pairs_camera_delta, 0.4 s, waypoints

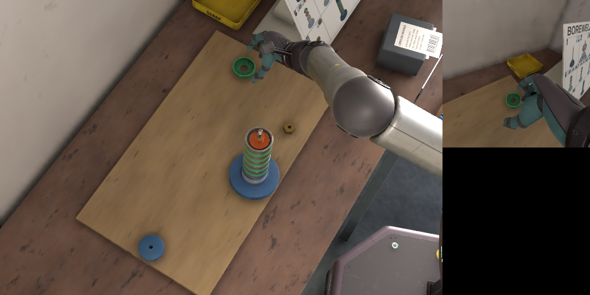R 77 -206 1615, -50 41 76, -10 -90 42, 50, tips 15 2 125, 15 91 125, 6 43 74, -10 40 66, -21 39 59. Camera 1500, 1 -42 -91

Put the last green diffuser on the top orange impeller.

position x=-15 y=-15 z=+76 rotation rx=-0.1 ry=+0.7 rz=+1.3 grip=+1 thumb thumb_x=+0 thumb_y=+0 thumb_z=+0 index index_x=+0 index_y=+0 index_z=+0 middle middle_x=+1 middle_y=+0 middle_z=+0 ring ring_x=+0 ring_y=+0 ring_z=+0 little little_x=+0 little_y=+0 little_z=+0
